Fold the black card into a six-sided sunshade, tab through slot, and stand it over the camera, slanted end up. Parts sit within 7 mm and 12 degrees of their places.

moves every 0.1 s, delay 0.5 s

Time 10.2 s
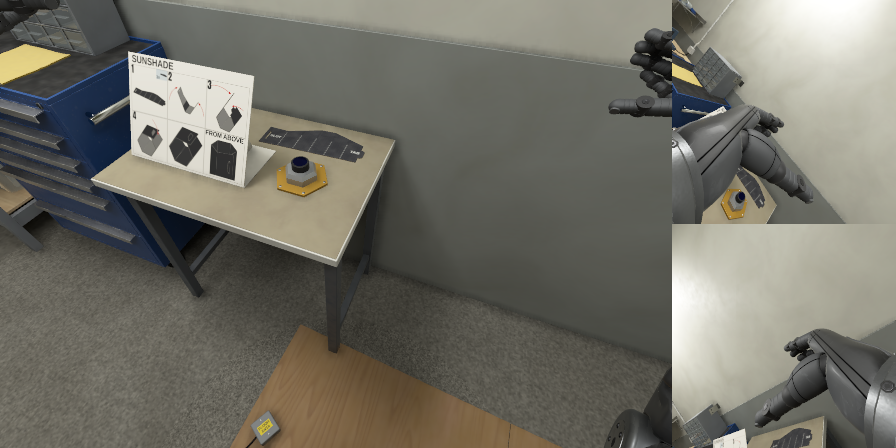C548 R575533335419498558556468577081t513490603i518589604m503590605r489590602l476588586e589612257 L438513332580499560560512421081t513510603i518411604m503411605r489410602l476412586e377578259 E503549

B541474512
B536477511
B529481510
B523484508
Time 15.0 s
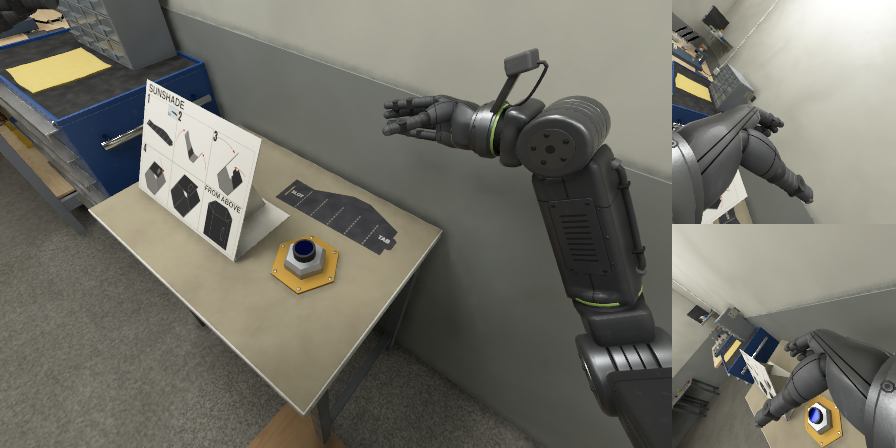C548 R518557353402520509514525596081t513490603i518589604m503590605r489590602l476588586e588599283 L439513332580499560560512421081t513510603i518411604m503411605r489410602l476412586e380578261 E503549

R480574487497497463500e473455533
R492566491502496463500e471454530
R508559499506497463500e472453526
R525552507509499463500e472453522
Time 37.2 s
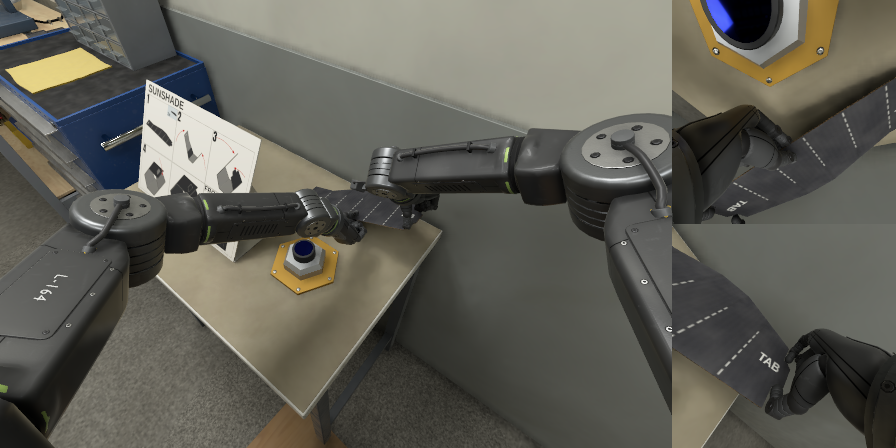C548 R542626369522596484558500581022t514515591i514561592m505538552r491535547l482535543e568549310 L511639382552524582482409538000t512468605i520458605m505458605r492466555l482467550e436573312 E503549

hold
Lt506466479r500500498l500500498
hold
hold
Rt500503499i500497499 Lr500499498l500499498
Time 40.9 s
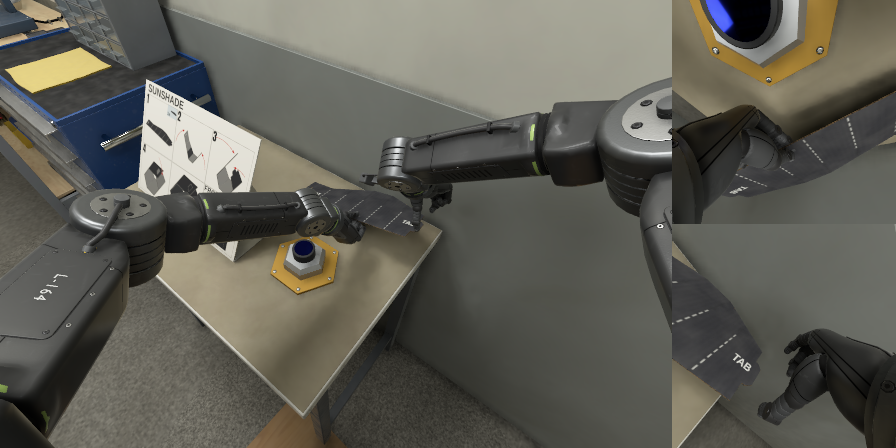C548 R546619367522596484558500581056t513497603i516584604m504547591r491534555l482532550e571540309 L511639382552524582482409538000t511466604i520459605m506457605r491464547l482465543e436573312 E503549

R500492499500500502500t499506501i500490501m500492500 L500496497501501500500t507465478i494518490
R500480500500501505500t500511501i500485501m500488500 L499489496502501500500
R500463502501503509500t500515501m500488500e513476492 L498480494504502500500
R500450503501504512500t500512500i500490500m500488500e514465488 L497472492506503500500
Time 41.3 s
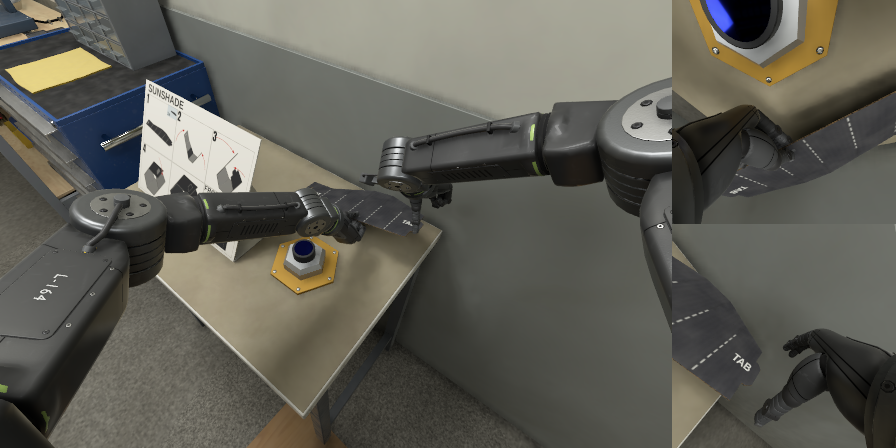C548 R546619367522596484558500581081t513490603i520589604m505588605r491534555l482532550e571540309 L511639382552524582482409538000t511466604i520459605m506457605r491464547l482465543e436573312 E503549

R500439504501505515500t500511500i500489500m500488500e516462485 L497466491507504501500
R500433504501505517500t500503500i500497500m500495500e519465483 L497462490508504501500
R500432504500506519500t501513499i500495499m500495499r500500499l500501499e517465481 L496461488509505501500
R499434505500506521500t500502500i500497500m500497500r501500500l501500500e515469481 L496459486512506501500i494517491m498515491
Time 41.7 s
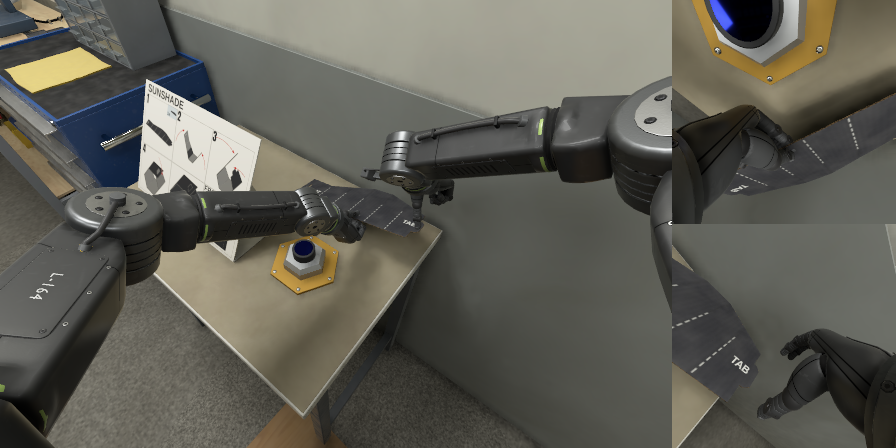C549 R546616367519597484559502581067t513498605i520576606m505579605r491534556l482532550e572538308 L511637381552524582482409537000t511466604i520459605m506457605r491464547l482465543e435573312 E503549

R498437506501507523500t500504500m500496500r500500501e515476483 L494457483514508501500
R498441506501508524500t500509498i500494499m500494499r500500499e516485485 L493455481517509501500
R498444506501508525500t499500500i500499500m500499500r499500500e516491488 L492454479519510501500
R497446506501508526500t500499500e514492488 L492454478520511501500
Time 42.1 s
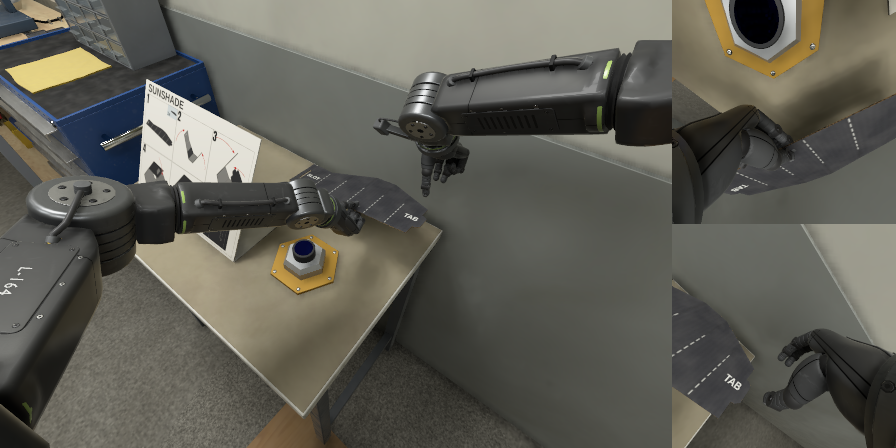C548 R545597368502599485562511578046t513509605i520568606m505568605r491534555l482532550e578527304 L510626379556518581485406531000t511466604i520459605m506456605r491464547l482465543e429568312 E503549

R497448506501508527500e510490490 L492453477521511502500
R497448506501508527500e507491491 L492453477521512502500
R496449507502509528500e507495493 L492453477521512502500
R495449507502509528500e506498495 L492454477521512501500
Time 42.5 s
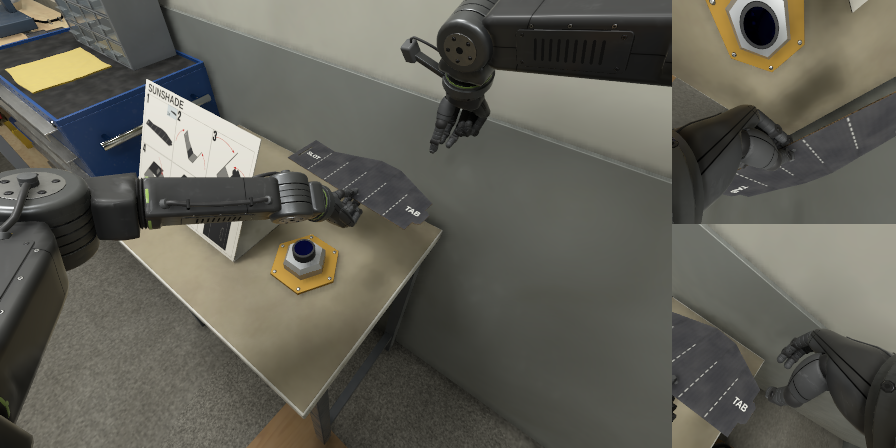C548 R544577371477596486563526573031t513518604i520562605m505562605r492534555l483532550e583519298 L508612374562507578488402518000t511466604i520459605m505456605r491464547l482465543e420564310 E503549

R490453507502509527500 L492454477521512501500
R483457507501508527500 L491456476522512502500
R473464507501508527500 L491457476522512502500t508465478
R464468508501508528500 L491459476523512502500
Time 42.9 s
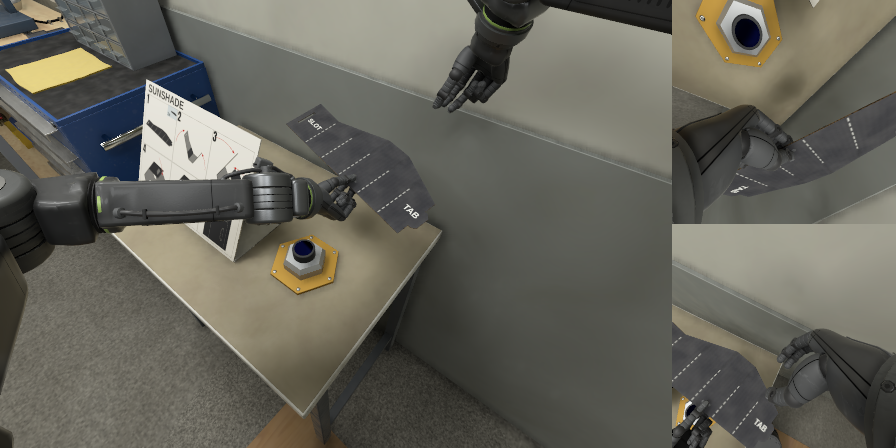C548 R542560373449585490559544568036t513515604i520563605m505564605r491534555l482532550e587516294 L506596367571492570492400497000t511466604i520459605m505456605r491464547l482465543e410561306 E503549

R459473508501509527500 L491460477522512501500
R456476507501508526500 L491462477522512501500
R460480506501507523500 L492467479519511501500
R465484505501506520500 L494472482517509501500
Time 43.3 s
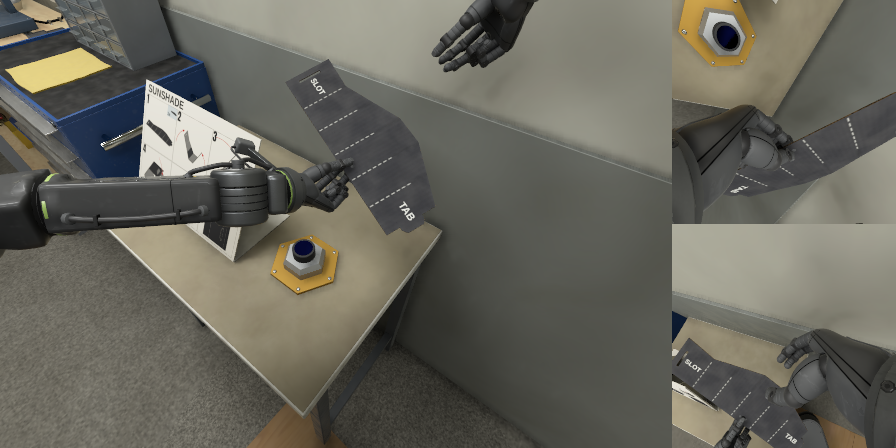C548 R538546376428569497552557563036t513515604i520563605m505564605r491534555l482532550e589516293 L504583360579480558492403478000t511466604i520459605m505456605r491464547l482465543e402557301 E503549

R476489503501505514500 L496481487512506501500
hold
hold
L501500498501501500500
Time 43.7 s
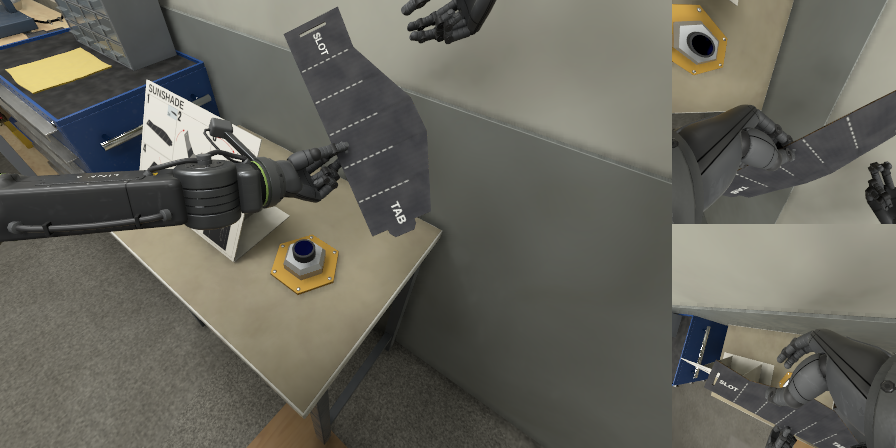C548 R524534380409542505537572559036t513515604i520563605m505564605r491534555l482532550e588518295 L501568351587469539489412454000t512466604i520459605m505456605r491464547l482465543e395553295 E503549

hold
hold
L500501499
hold
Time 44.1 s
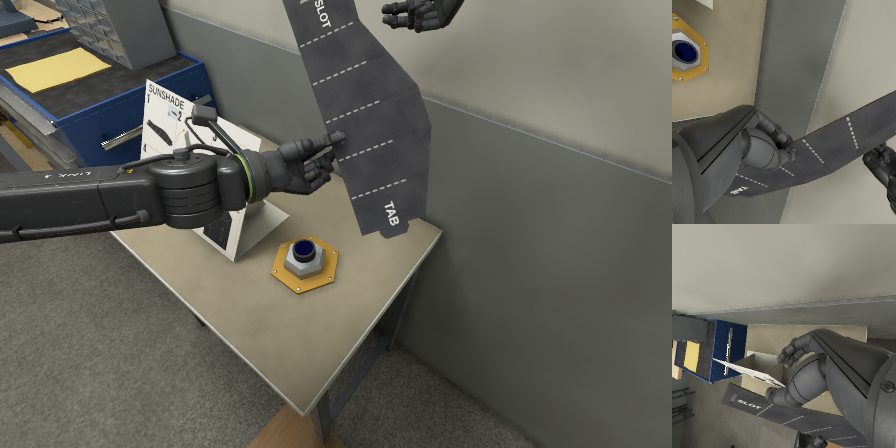C548 R516530381405528510529576558036t513515604i520563605m505564605r491534555l482532550e586519297 L500562347589466529487418444000t512466604i520459605m505456605r491464547l482465543e391551292 E503549

hold
R500501497
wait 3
R495498496504497503500t500504500i500496500m500496500
R490496494508494505500t500505500i500495500m500495500
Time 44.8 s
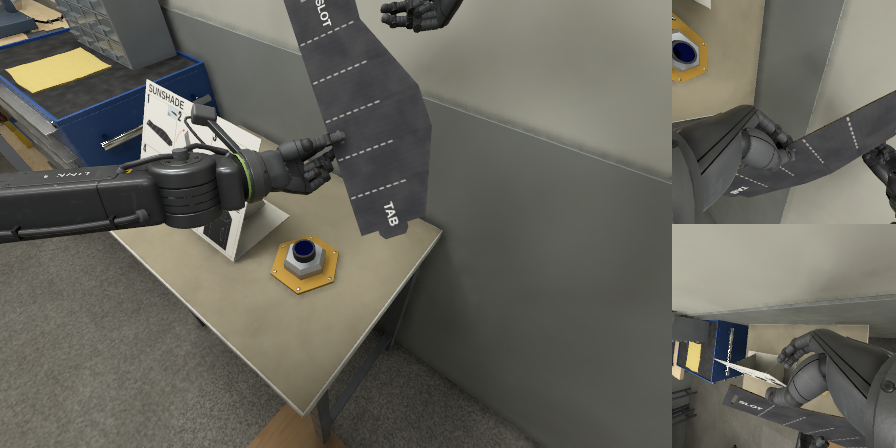C548 R516530381404528510528576558036t513515604i520563605m505564605r491534555l482532550e586519297 L500562347589465528486419444000t512466604i520459605m505456605r491464547l482465543e391551291 E503549

R485496493510493507500i500495500m500495500
R482496494510493507500t500501500i500499500m500499500
R479499495507495505500t500510498i499495499m500496499r500500499l500501499
R476502497t500501500i500499500m500499500r501500500l500501500
R476504499502499501500t500506499i500496499m500496499
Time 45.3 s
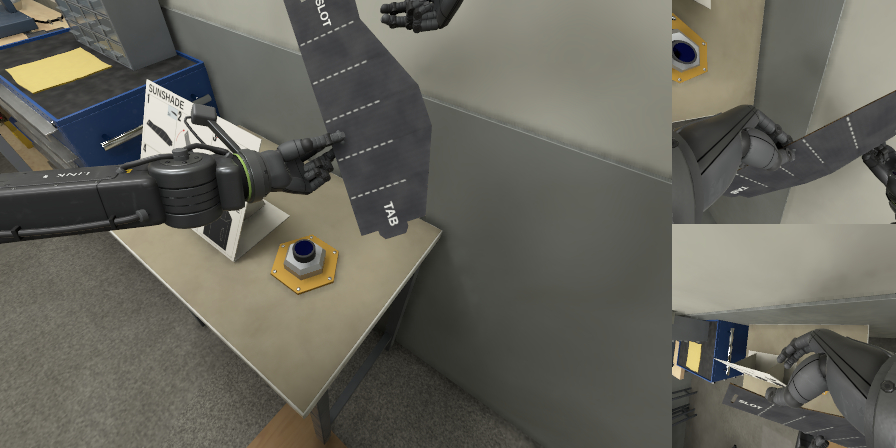C548 R516530381404527510528576559035t513516604i520563605m505563605r491534555l482532550e587519296 L500562347589465528486419444000t512466604i520459605m505456605r491464547l482465543e391551291 E503549

R478505499t500497501i501502501m500501501l500500501
R485504499
hold
hold
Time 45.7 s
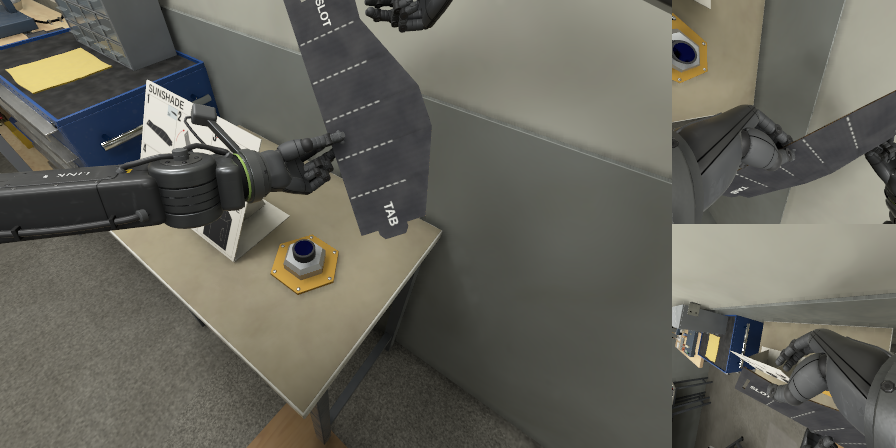C548 R510528379402520505518571568025t513521604i520558605m505558605r491534555l482533550e588522297 L500562347589465528487419444000t512466604i520459605m505456605r491464547l482465543e391551291 E503549

Lt508465477
hold
hold
Rt500505500i500493500m500494500
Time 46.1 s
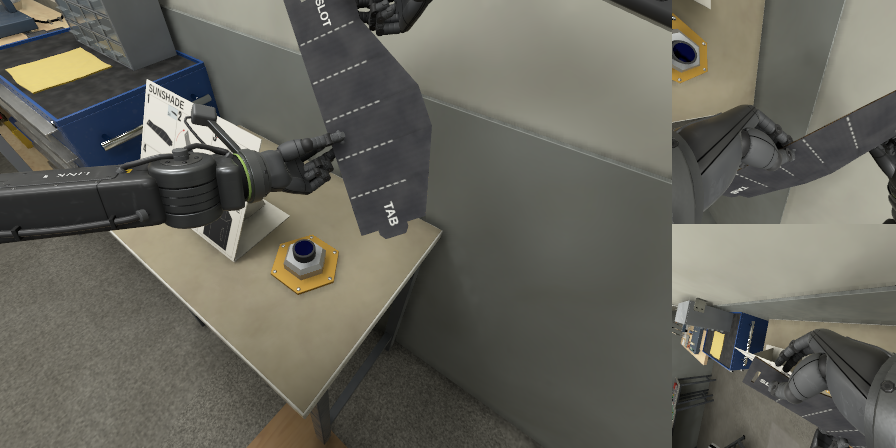C548 R503529379402519505517570569022t513523604i520557606m505557605r492534555l482533550e585522299 L500562347589465528486419444000t512466604i520459605m505456605r491464547l482465543e391551291 E503549

hold
Rt500505500i500492499m500494499
Rt500504500i500492499m500494499
Rt500504500i500493500m500494500
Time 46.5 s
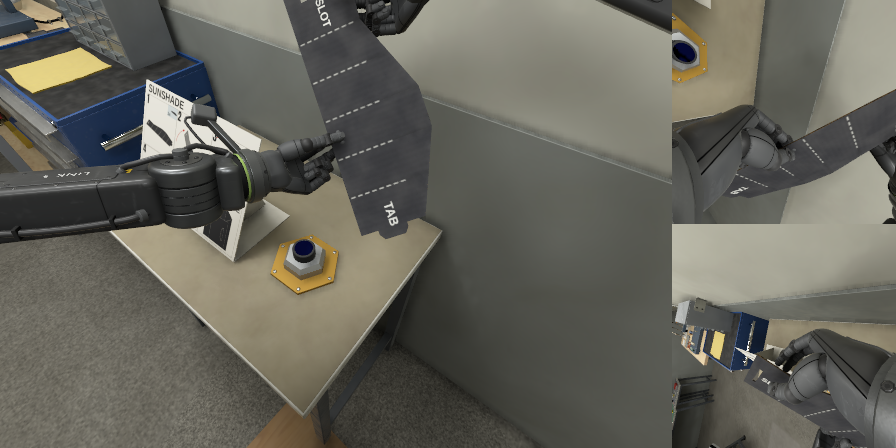C548 R502529379402519505517570569024t513521604i520558606m505558606r492534555l482533550e584522299 L500562347589465528486419444000t512466604i520459605m505456605r491464547l482465543e391551291 E503549

Rt500504500
Rt500505500i499495500m500495500
Rt499505500m500495500
Rt499505500
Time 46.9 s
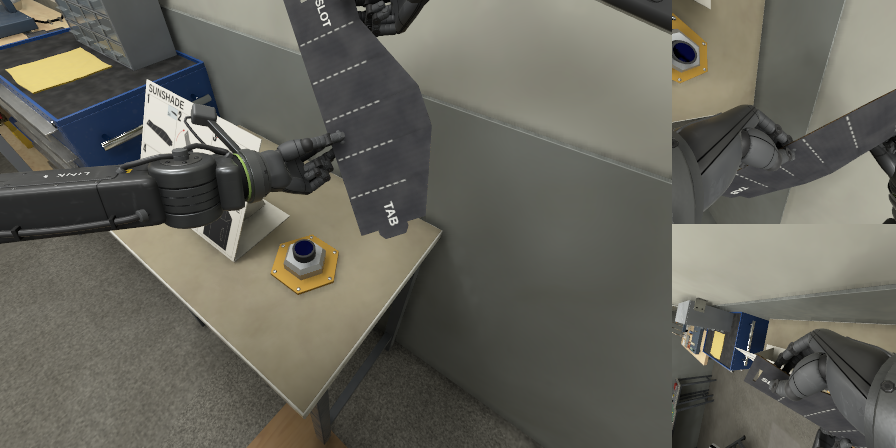C548 R502529379402519505517570569012t513526605i520550606m505551605r492534555l482533550e584522299 L500562347589465528486419444000t512466604i520458605m505456605r491464547l482465543e391551291 E503549

Rt500507497i499494498m500497498
Rt503521490i497488495m499491494r499500498l500500498
Rt505532481i495482491m499486490
Rt505534478i494482490m499485489r500500497l501500498
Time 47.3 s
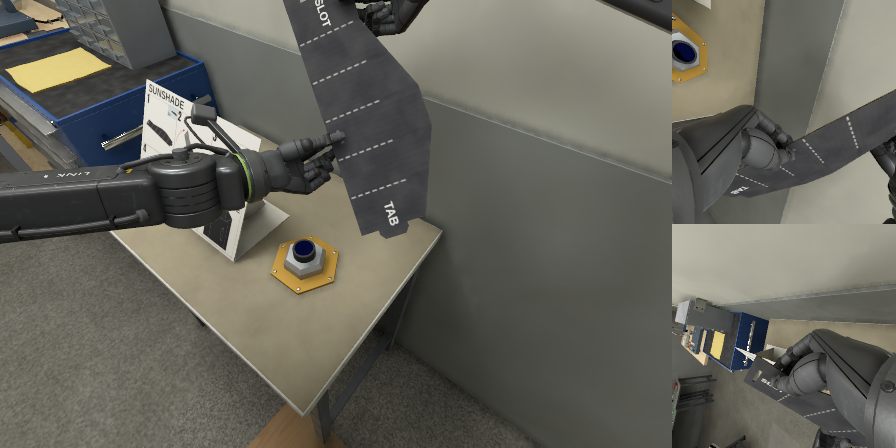C548 R502529379402519505517570569001t513531605i520544606m505545605r492534555l482533550e584522299 L500562347589465528486419444000t512466604i520459605m505456605r491464547l482465543e391551291 E503549

Rt506534479i493482490m499484490l501500498
Ri494481490r500500498
R500501499501500500500r500500498l500500498 L501500499499500500500
R501505502505499500500r500500498l500500498 L501501499496502499500
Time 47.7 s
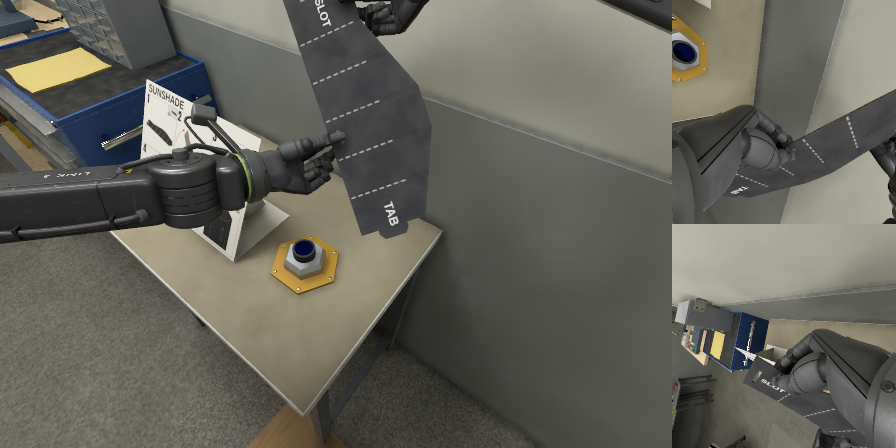C548 R502529379402519505517570569000t513533604i521542605m505543605r492534554l482533549e584522299 L500562347589465528486419444000t512466604i520458605m505456605r491464547l482465543e391551291 E503549

R503511505510497500500e502508502 L501501498490505498500
R506517508516495500500r500500498l500500498e506515503 L501502498485507497500
R508521510520494500500 L501501498482509496500
R510524509522493500500 L501501499480510495500
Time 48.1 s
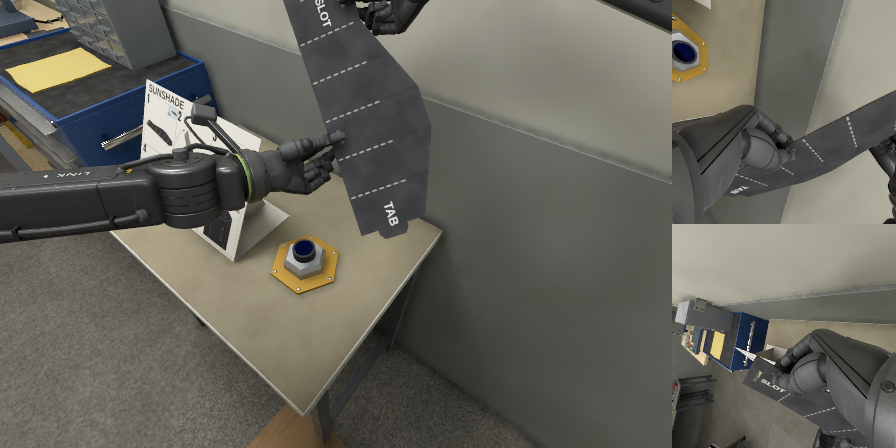C548 R502529379402519505517570569000t513534604i520542605m505543605r492534552l483533547e584522299 L500562347589465529487419444000t512466604i520459605m505456605r491464547l482465543e391551291 E503549

R510526508524493500500r500501499l500501499 L501501499479510495500
R511528505524492500500 L500500499478510495500
R512530502525492500500 L500500500478510495500
R511528500523492500500 L499500500480509496500
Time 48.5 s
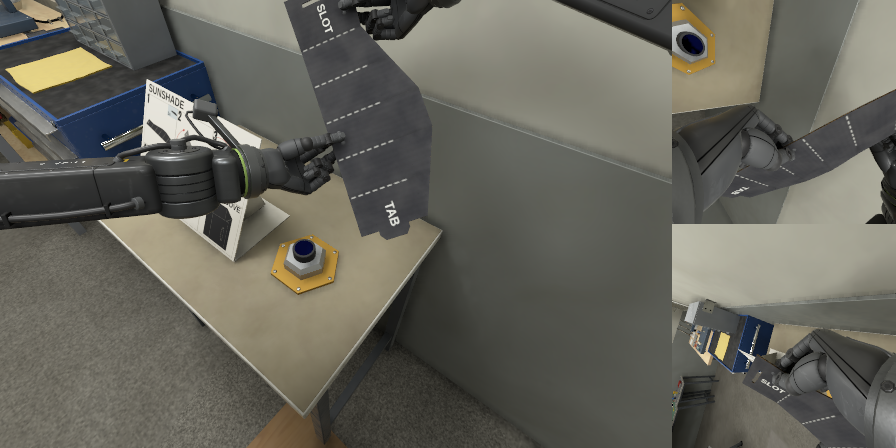C548 R503532381402518504514562578000t513534604i520542606m505542604r492533550l482533545e586524300 L500562347590467528482413454000t512466604i520458605m505456605r491464547l482465543e391547291 E503549

R510523498520492500500i493480489m498486490r499501499l500501499 L499500500482508497500
R505514495518492500500 L500500499485507498500e517475503
R501502492518492501500 L500500499486506499500
R497493488520491502500 L500501499487506499500e511490504
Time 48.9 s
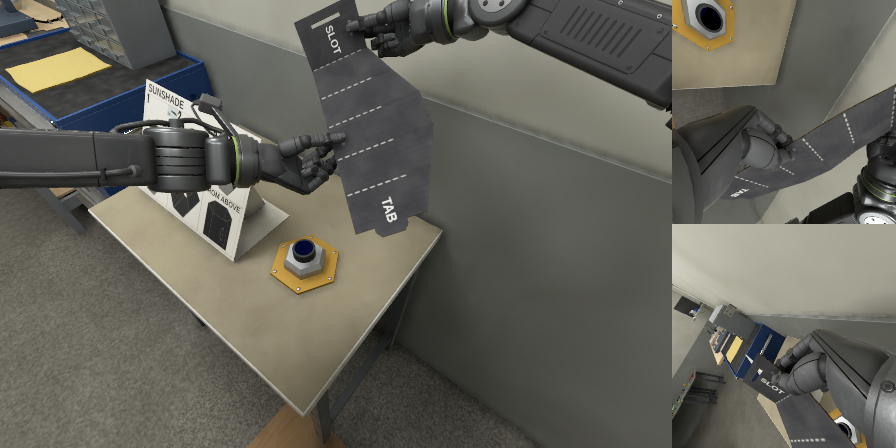C548 R506540384402518500507540591000t514534604i521542606m505542604r492534548l482534544e590534300 L500562347591467525472407478000t512466604i520458605m505456605r491464547l482465543e394534292 E503549

R496488484522491502500 L500501499486506499500
R496487481523490502500 L500501499486506499500e508497505
R496488477523490502500 L501501499486506499500
R497490474523490502500 L501501499486506499500e506502506
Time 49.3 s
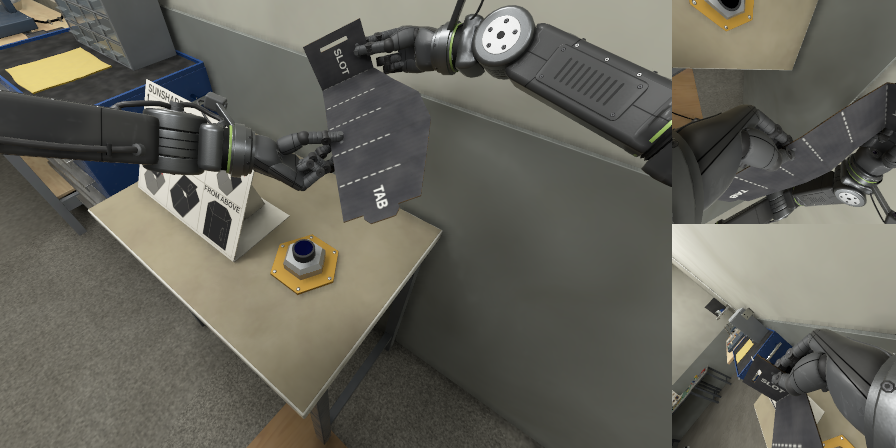C548 R509547384402518496500521598000t513534604i520542605m506542604r491535548l482535543e593547300 L500562347592468524468405497000t512465604i520458606m505456605r491464547l482465543e400522293 E503549

R498493472522490503500i494483491m497482489r500501499 L501501499486506499500e505505506
R499494475519491502500 L500500499486506499500
R499495480514493502500m497480487 L500500499487506499500e504508507
R498493486509495501500 L500500500486507498500e503511508
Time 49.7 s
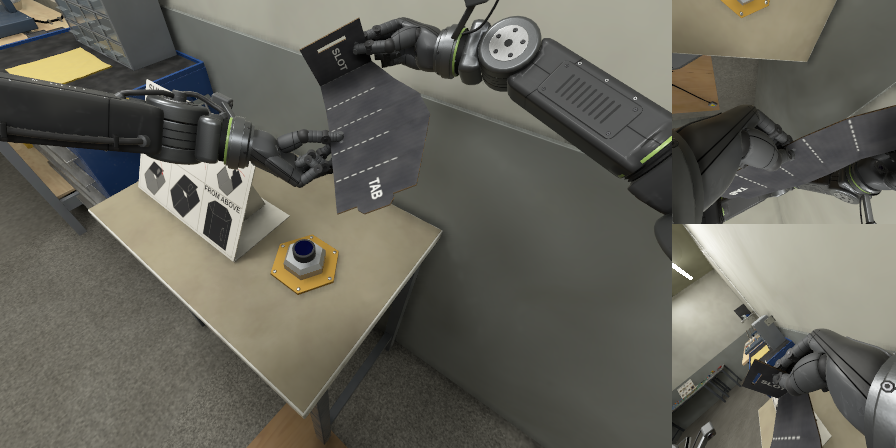C548 R508543379402519490489494599000t512534604i520541605m506544605r491535547l482535543e594555300 L500562347593470522467407516000t512465604i520458605m505456605r491464547l482465543e403519294 E503549

R497491489506496501500 L500501499482508498500e503515510
R495489491505497501500 L500501499479509498500e504518511
R495488491505497501500 L500501499478510498500e506522513
R495488489505498501500 L500501499477510498500m498518489e507523513
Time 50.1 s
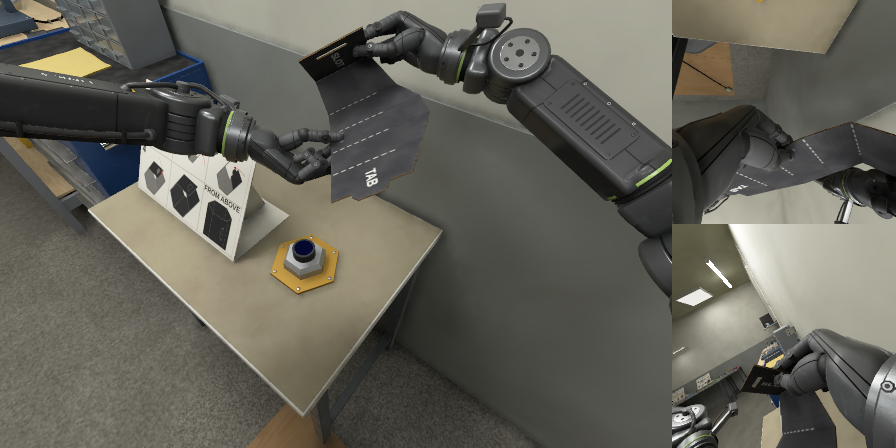C548 R507541372403520485480472594000t511535603i520540605m506545605r491536547l482535543e594564298 L500562347594473520467411532000t512465604i520458605m505456605r491464547l482465543e404520295 E503549

R496488488504498501500t509533480m498481488 L499501499477510498500e508523513
R496488487504498501500 L499501499477510498500t511466478i495514493m498520488
R497489486504498500500 L500501499478510498500
R497491487504498500500 L500501499481508498500t513466478m497522487e511516511
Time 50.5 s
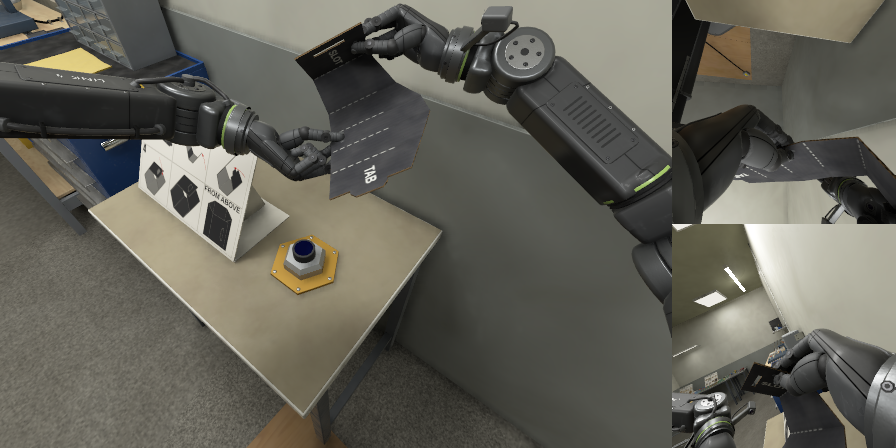C548 R506538368404520483476464590000t511534603i520540605m505544605r491536547l482535543e594566298 L500562347595474517469420552000t510465603i520460605m505454606r491464547l482465543e405525298 E503549

R498494491 L500501499486506498500
R499497495500500500500 L500501499
R500500500497501500500
R501503506492504499500 Lt514465477i496512494m498522486
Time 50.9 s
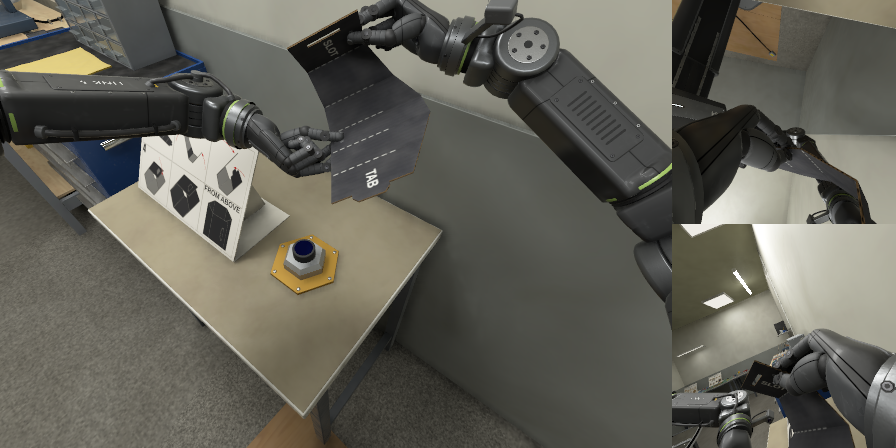C548 R505534365404520481475460588000t512534604i520541605m505544605r491536547l482535543e594566298 L500562347596476512475437573000t508465603i519462604m506453606r491464547l482465543e407532302 E503549

R502506512486506499500e505477501 L500500499501499500500
R503509517481509498500e505470502 L500500499502499500500
R504511518478510498500e505467501 L500501499503499501500
R504512519477510498500e504466500 L500501498503499501500
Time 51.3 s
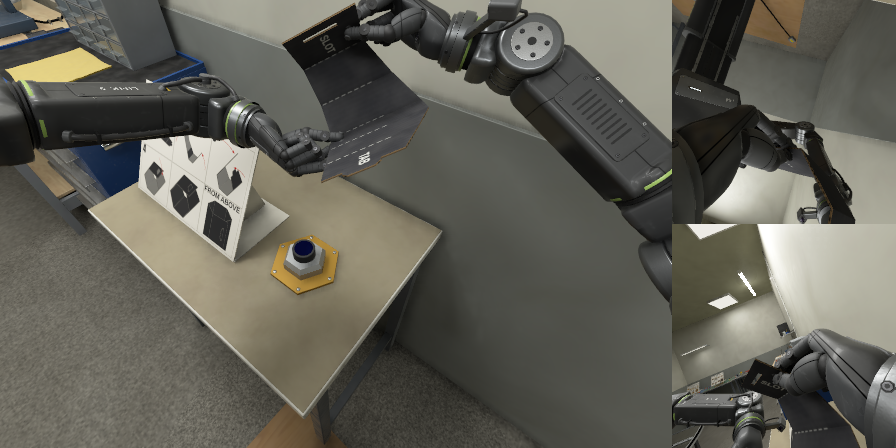C548 R504532363404520481474458587000t512534604i520541605m505544605r491536547l482535543e595565297 L500562347597476510479449583000t509465603i519462604m506453606r491464547l482465543e410536305 E503549

R505513518477511498500t509534479i494482490 L500501498503498501500
R505514518477511498500 L500501499503498500500
R506515517477511497500 L500500499503498500500
R506517516476511497500 L500500498504499500500
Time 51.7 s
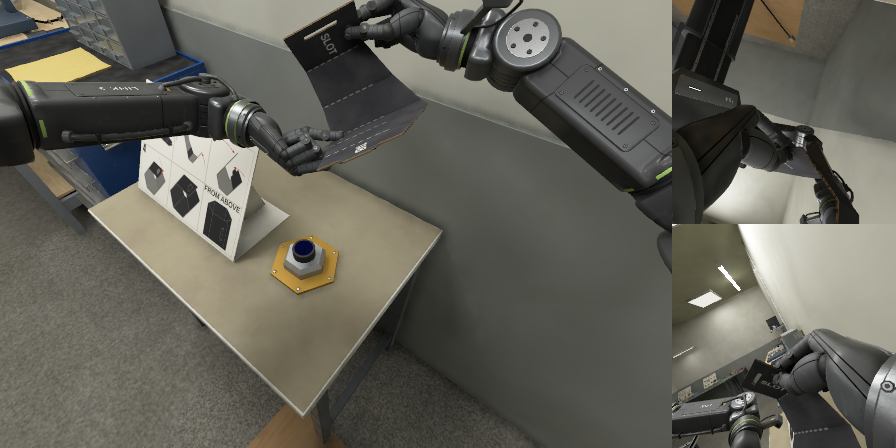C548 R504534367403519484479472594000t512534604i520541605m505544605r491536547l482535543e596560297 L500562347597476510478448583000t509465603i519461605m505454606r491464547l482465543e409536305 E503549

R507518515476511497500 L500500498504499500500t514465476i496515492m499520487
R507519513477511498500 L500501499503499500500
R508519512477510498500 L500501499503499501500
R508520511477510497500 L500501499503498501500
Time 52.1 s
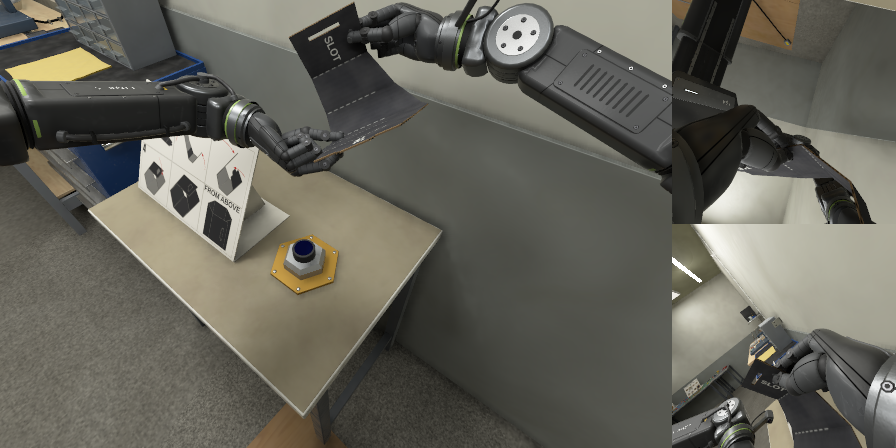C548 R506538373402517490490498599000t512534604i520541605m505543605r491536547l482535543e597550297 L500562347596476511477445580000t510465603i519460605m505454606r491464547l482465543e409536304 E503549

R509521509477510497500 L500500498503498500500
R509520508478510497500 L500501498503498500500t511466477i495518491m499519488
R508519506480509498500 L499500498503499500500
R506515504484507498500
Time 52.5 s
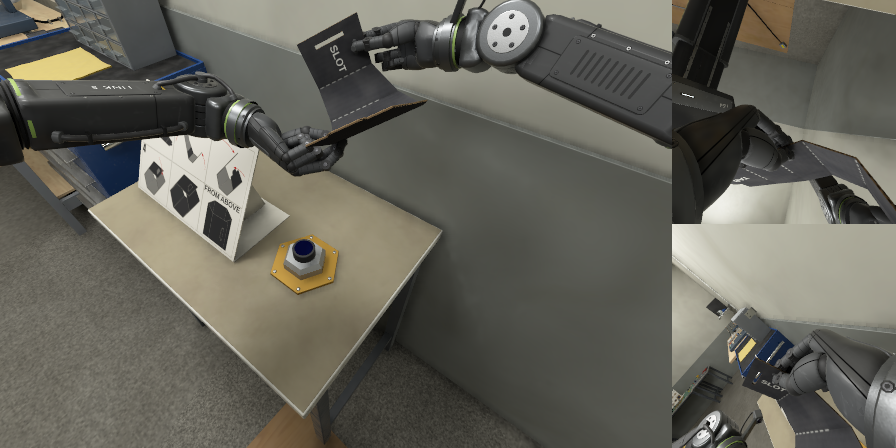C548 R508544379402518497502524597000t513534604i520541605m505543605r491536547l482535543e596541297 L500562347596476511476442578000t512465604i520459605m505455605r491464547l482465543e408536304 E503549

L500501499
Li494519490m499517489
hold
hold
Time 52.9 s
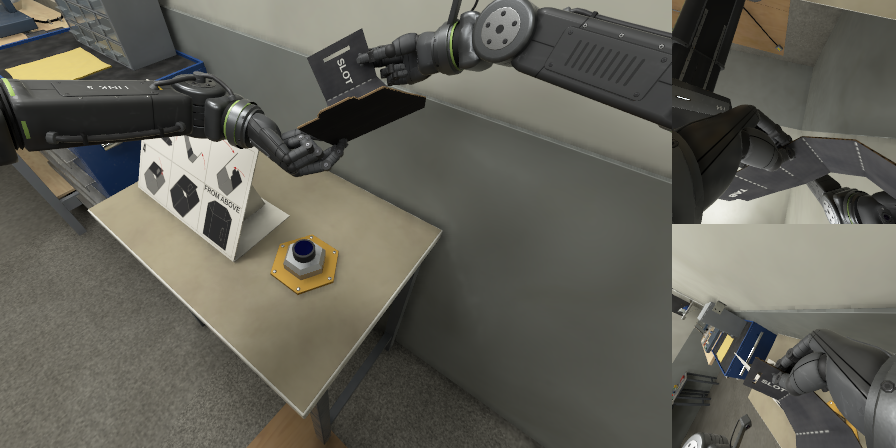C548 R510550383402521503512547587000t513534604i520541605m505543604r491536547l482535543e594536298 L500562347596476512475439575000t513465604i520457606m505456605r491464547l482465543e407535303 E503549

hold
Rt507530483i495484491m499486491
Rt503513495i498493497m499494497
Rt500499500i500501500m501500500 Lt508466478m499517490
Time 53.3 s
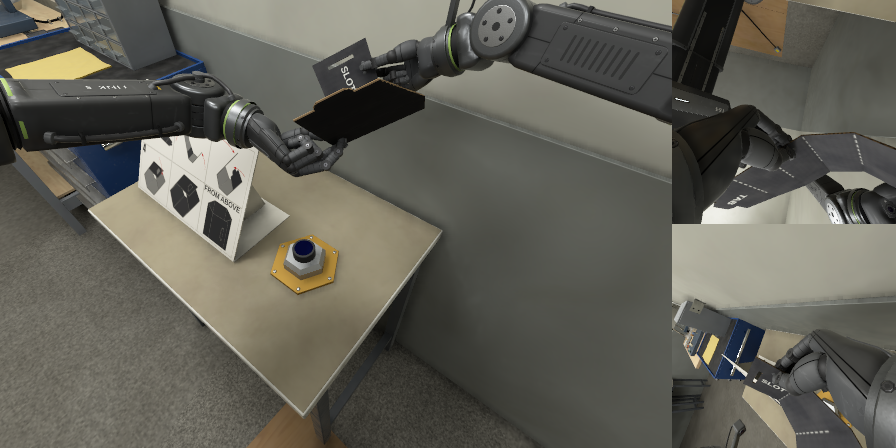C548 R511553384403523505517556581000t513534604i520541605m505543604r491536547l482535543e592534299 L500562347596476512475438575000t514465604i521457606m505457605r491464547l482465543e407535303 E503549

Rt500499500m500501500
Rt500499500i500502500m500502500
Rt501499500i500502500m500502500
Rt501496500i500504500m500504500
Rt500490500i500512500m500510500r500500501l500499501
Rt500486500i500514500m500514500r500498505l500498505
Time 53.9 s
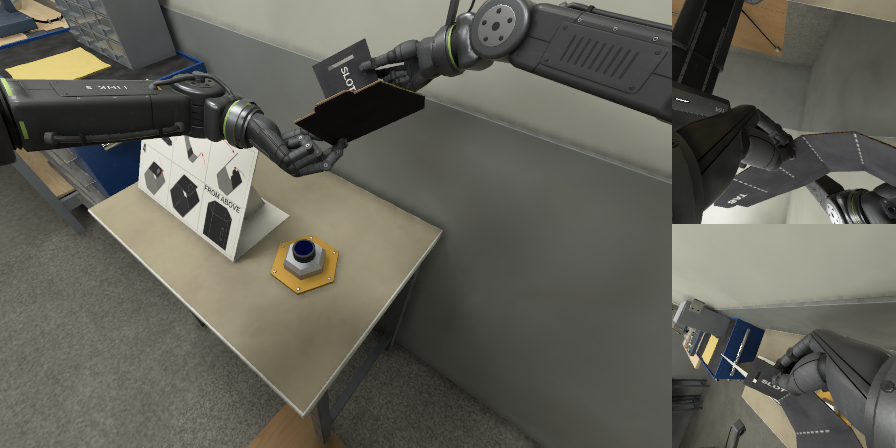C548 R511553384403523505517556581000t513532604i520542605m505544605r491536547l482535543e592534299 L500562347596476512475438575000t514465604i521457606m505457605r491464547l482465543e407535303 E503549

Rt500487500i500516500m500514500r500499504l500499503
Rt500492500r500499506l501499505
hold
Rr500499504l501499503
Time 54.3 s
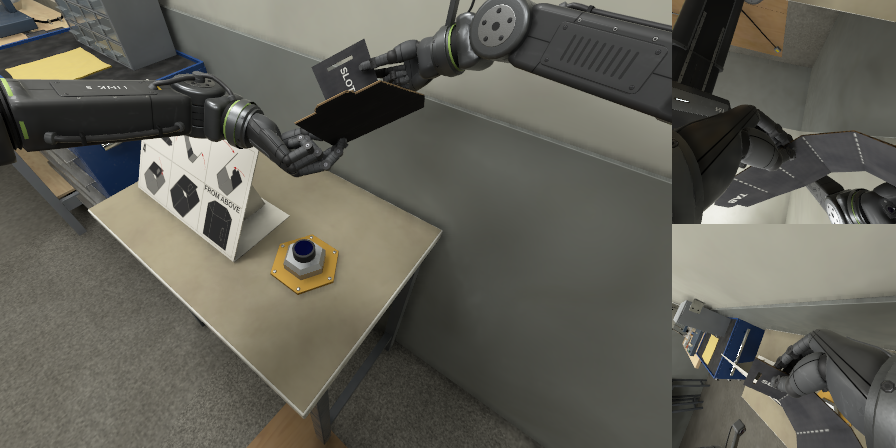C548 R511553384403523505517556581003t513530604i520545606m505547605r491536547l482535543e592534299 L500562347596476512475438575000t514465604i521457606m505457605r491464547l482465543e407535303 E503549

Rr500500502
R501501498r500500501l500500501
R503500498
R507499498e501495498
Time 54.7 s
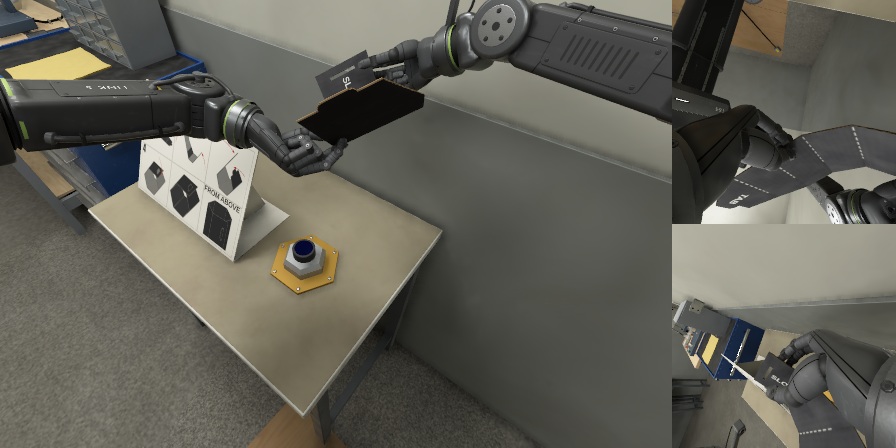C548 R511553384403523505517556581034t513516604i520562606m505562605r491535551l482534547e592534299 L500562347596476512475438575000t514465604i521457606m505457605r491464547l482465543e407535303 E503549

R513497498e505496495
R520495497e509500494
R523494493503498500500e514505492 L500503498499499499500
R523494489506495501500e518510489 L500506498497499499500t507466478m499516490
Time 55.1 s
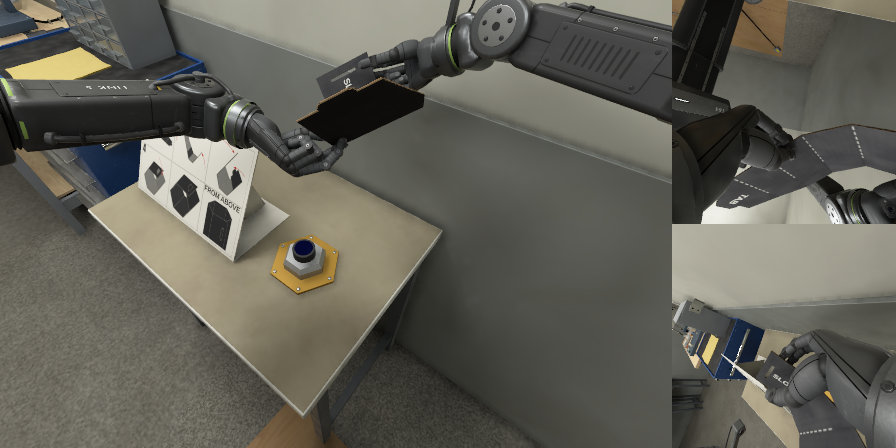C548 R511553384403523505517556581037t513515604i520564606m505563605r492534555l482533550e592534299 L500562347596476512475438575000t514465604i521457606m505457605r491464547l482465543e407535303 E503549

R516494482510490501500 L499510497494498498500
R508495477515486502500 L498514496491497497500
R500495472518482502500 L497517496489496495500
R495496470520480502500 L497519496487496495500
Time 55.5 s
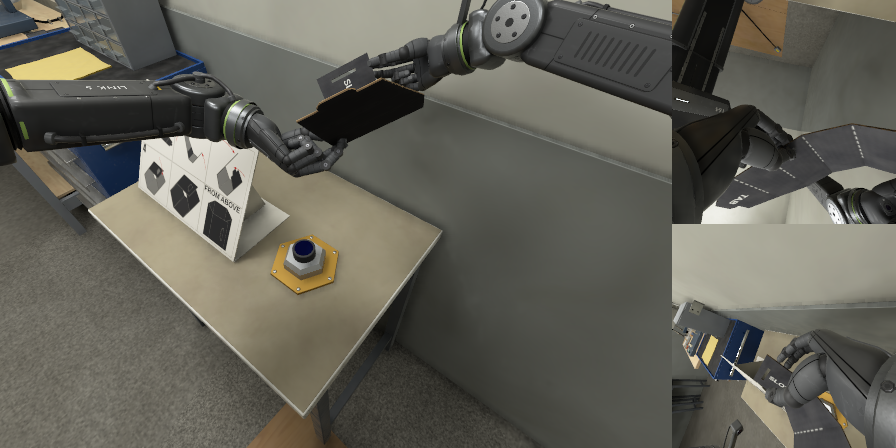C548 R516552383403523505517556581037t513515604i520564606m505563605r491534555l482533550e594534297 L500562347596476512475438575000t514465604i521457606m505457605r491464547l482465543e407535303 E503549

R493496469521479502500 L497520496487496494500
R492496468522479503500 L497521496486496495500
R492496468522478503500 L497521496486496495500
R492496468522478503500 L497521496486496495500
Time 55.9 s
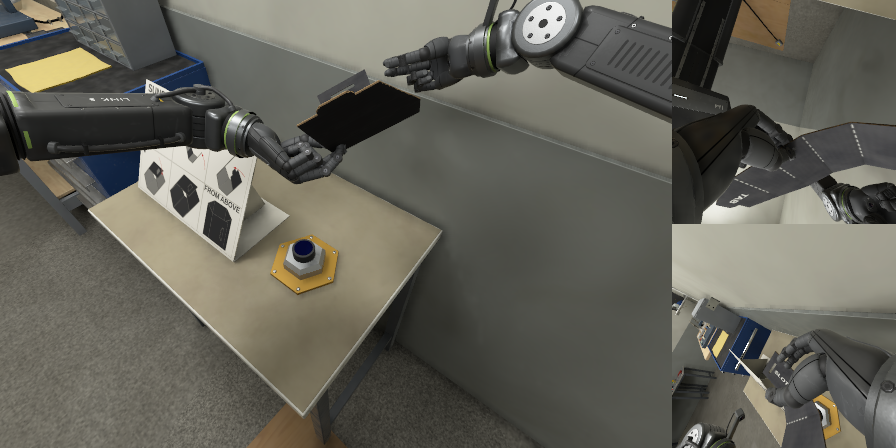C548 R521550378402521497507547588037t513515604i520564606m505563605r491534555l482533550e600537294 L500565347595474516472444578000t513465604i521457606m505457605r491464547l482465543e406537303 E503549

R491495468522478503500 L497521496487496494500
R491495468522478503500e496519503 L497521496487495494500
R490495468521479503500 L497520495487496495500
R491495468521479502500 L497519496487496495500
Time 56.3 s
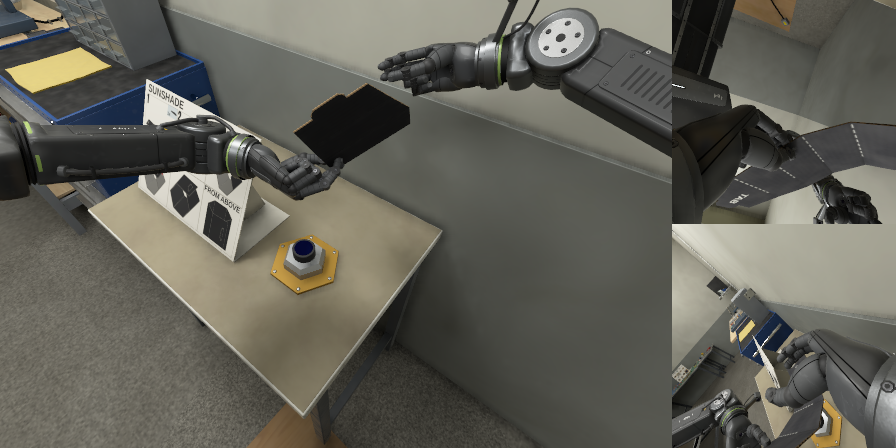C548 R519549368404522480486525596037t513515604i520564606m505563605r491534555l482533550e604546291 L499571346593472525465458584000t513465604i521457606m505457605r491464547l482465543e404543302 E503549

R492496472518482502500 L497517496488496496500
R493497476515484502500 L498515497491497496500
R495498484510489502500 L498510497494498497500
R497499490506494501500 L499506498
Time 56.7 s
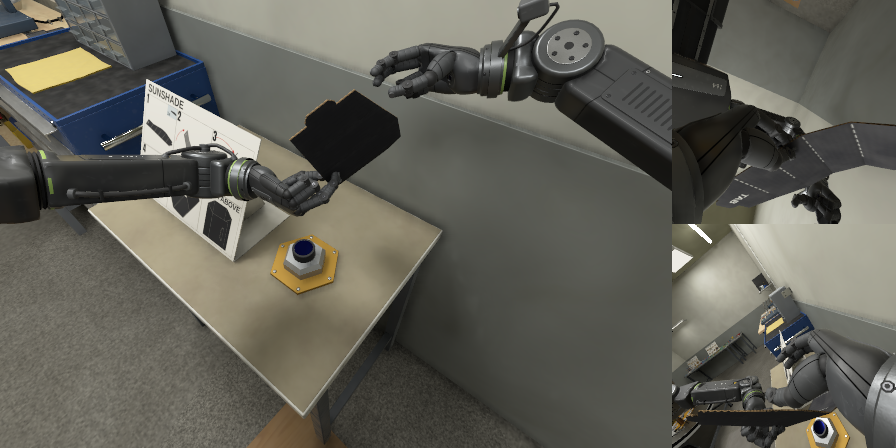C548 R516547357411526464463501593037t513515604i520564606m505563605r491534555l482533550e605555291 L498578345589470533459474587000t513465604i521457606m505457605r491464547l482465543e403550302 E503549

R499500495
hold
hold
hold
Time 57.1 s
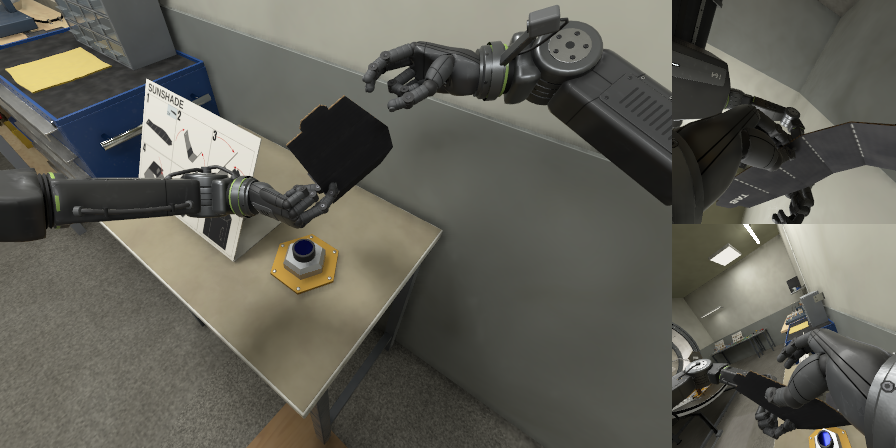C548 R514546349418533453446483582037t513515604i520564606m505563605r491534555l482533550e604559292 L497583345587471540454487588000t513465604i521457606m505457605r491464547l482465543e402555301 E503549

R496500503496500498500t500502500i500497500m500499500
R492500507493499495500t500505500i500494500m500495500 Lt506466478
R489500507491499494500
R488501504492500495500t500504500i500496500m500496500
R487503498495500497500t500504499i500497499
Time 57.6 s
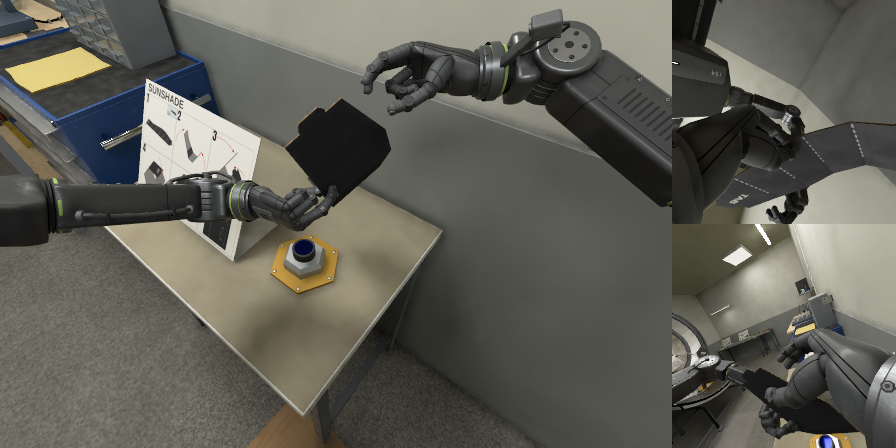C548 R513545347420534451443480580037t513515604i520564606m505563605r491534555l482533550e603560292 L497583345586471541454489588000t513465604i521457606m505457605r491464547l482465543e402556301 E503549

R486505493t501515497i499492498m500494498r500500498l500500499
R485507489t500501500i500499500m500499500r500500501l501500500
R483508487t500508498i499496499m500495499r500500499l500500499
R483508488t499493502i500504501m500503501r500500501l500500501e498499501
